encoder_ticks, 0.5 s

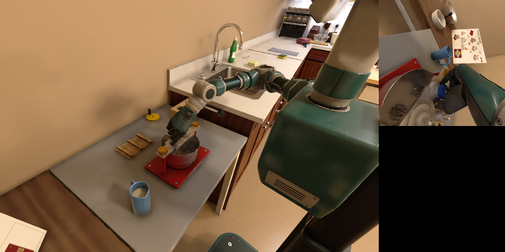R joints 80 43 -89 118 86 -45 -46, 447 38 150, 39 14 -91, -34 94 0, 19, tips 15 23 124, 16 71 125, 6 44 71, -10 40 63, -21 40 57. Torso joints 675. Base. Camera 49 450 627, 51 -63 -58, -75 -66 7
2953,2543,1036,3396,3031,1533,1526,19,15,23,124,16,71,125,6,44,71,-10,40,63,-21,40,57,675,0,0,2048

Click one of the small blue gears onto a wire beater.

2993,2549,1070,3416,3075,1492,1546,25,15,19,125,15,77,126,6,44,73,-10,40,64,-21,39,58,675,0,0,2048
